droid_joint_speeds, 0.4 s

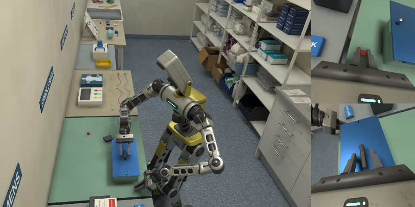R joints 41 31 -55 108 -124 56 -5, 464 15 101, 35 68 -64, 89 -45 1, 40. L joints 39 62 -67 106 -147 27 36, 508 229 19, 69 -35 -64, -45 -89 0, 17. Torso joints 407. Base. Camera 1154 1161 1348, -52 -66 -54, -81 57 8

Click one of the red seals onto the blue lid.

[0.04, 0.07, 0.05, 0.12, 0.06, 0.08, 0.05, 0.64, 0.03, 0.07, 0.02, 0.11, 0.06, 0.06, 0.00, 1.00, 0.000, 0.000, 0.000, 0.000]
